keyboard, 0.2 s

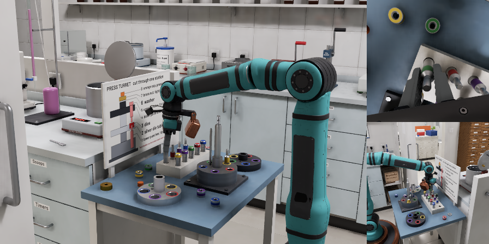R -62 539 1646, -13 99 -1, -7 0 100, 18. Camera 1442, 0 26 97, 100 -1 0

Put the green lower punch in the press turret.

> r4 x18
